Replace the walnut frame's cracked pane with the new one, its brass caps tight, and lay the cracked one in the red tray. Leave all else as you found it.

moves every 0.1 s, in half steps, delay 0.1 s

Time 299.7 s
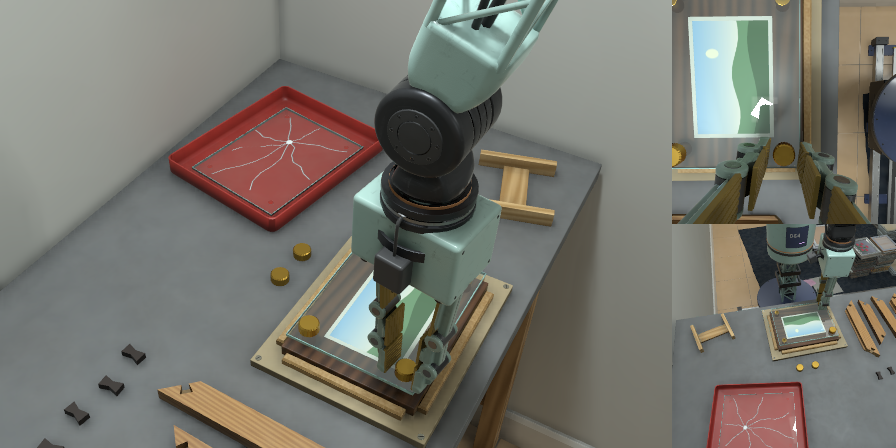C543 R525683393500600500583500445034e562490369

R500500500500418500500
R500500500500416500500
R500500500500416500500
R500500500500418500500
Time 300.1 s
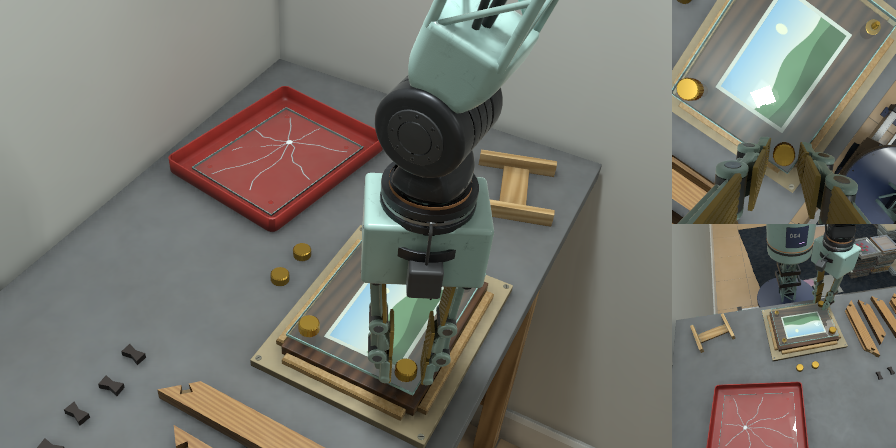C543 R525683393500600500600500504034e562490369

R500500500500418500500
R500500500500424500466
R500500500500452500500
hold
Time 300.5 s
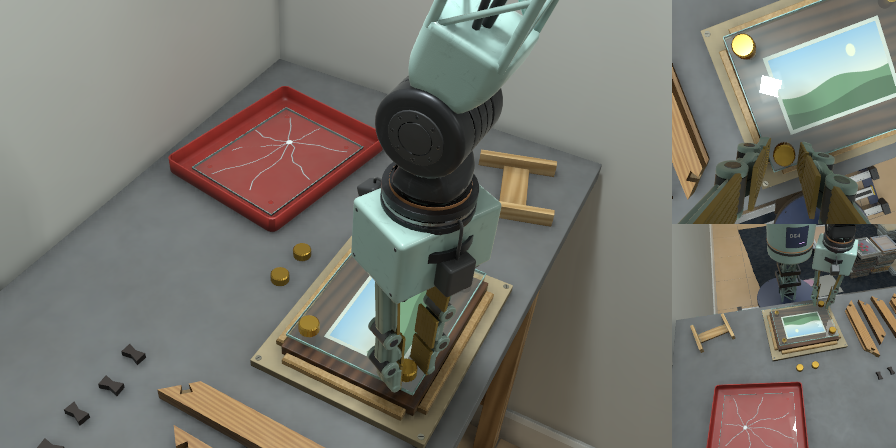C543 R525683393500600500582500558034e562490369

hold
hold
R500500500500500500500
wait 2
R500500500500534500500
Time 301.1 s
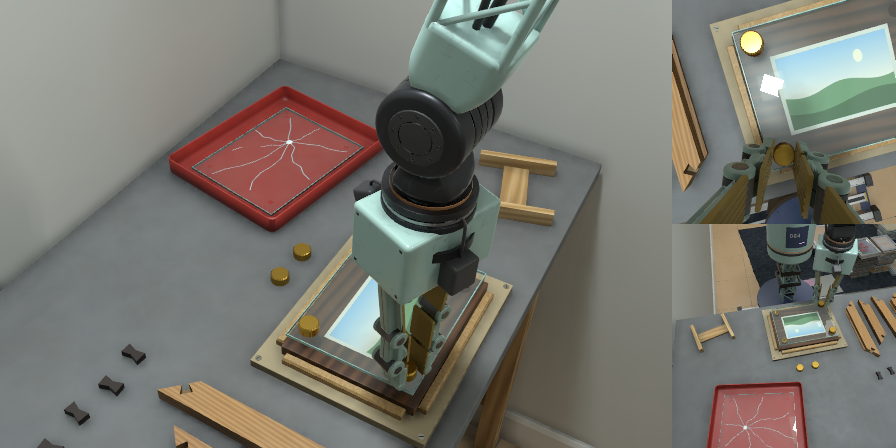C543 R525683393500600500580500560024e562490369

R500500500500570500500
R500500500500584500500
R500500500500582500500
R500500500500582500500
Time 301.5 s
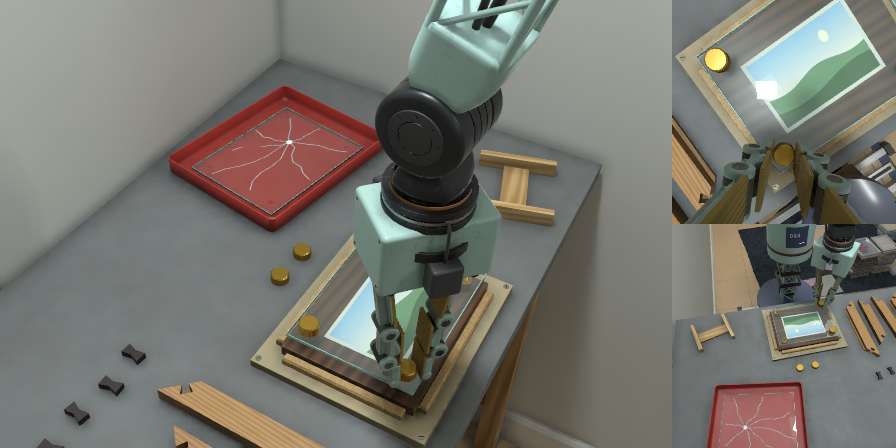C543 R525683393500600500597500523024e562490369

R500500500500582500500
R500500500500584500500
R500500500500584500500
R500500500500582500500
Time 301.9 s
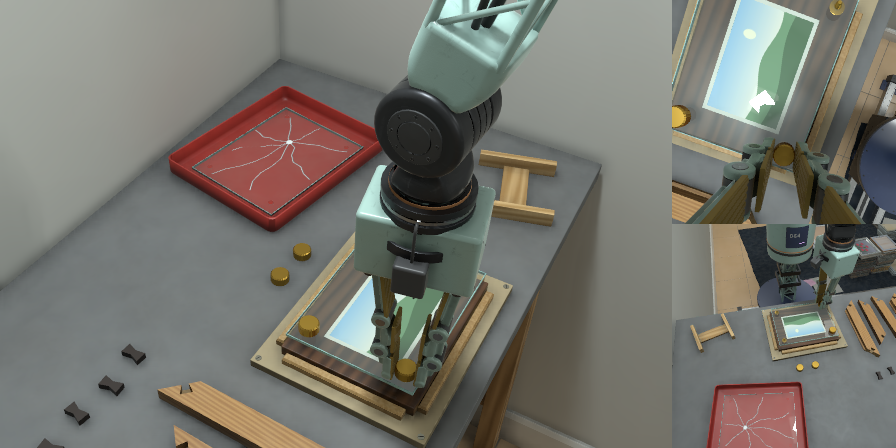C543 R525683393500600500593500463024e562490369

R500500500500582500500
R500500500500584500500
R500500500500584500500
R500498500500582500500
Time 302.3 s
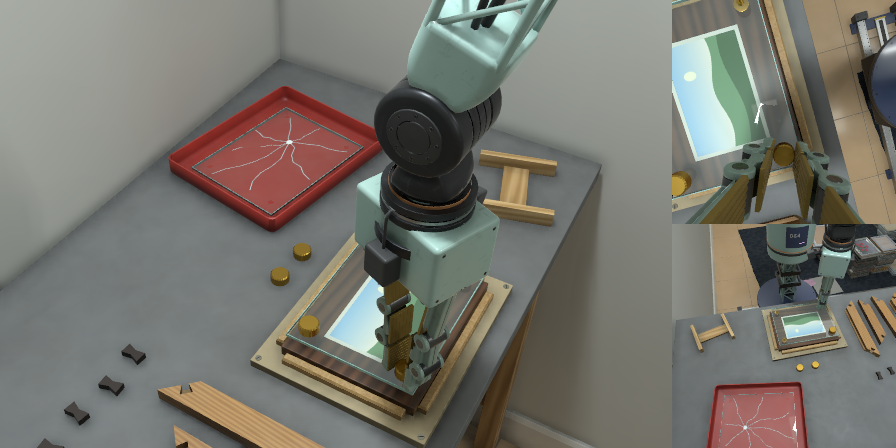C543 R525683393500600500547500411024e562490369

R500498500500582500500
R500498500500582500500
R500498500500582500500
R500498500500582500500
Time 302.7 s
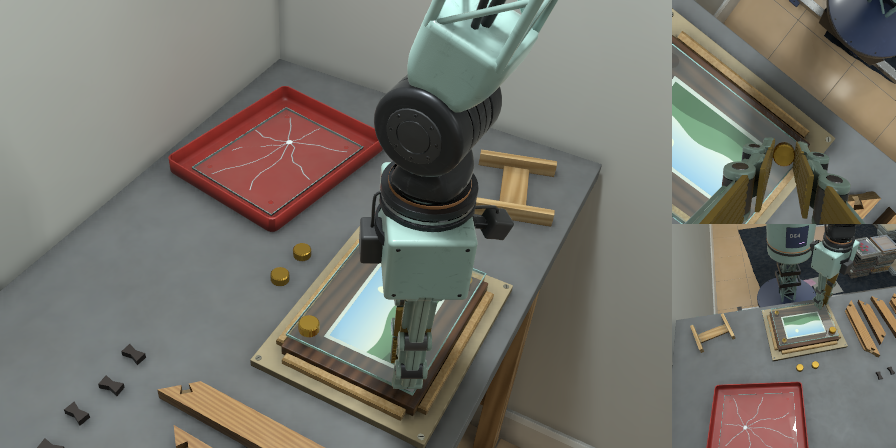C543 R525683393500600500487500401024e562490369

R500498500500584500500
R500498500500584500500
R500498500500582500500
R500498500500582500500
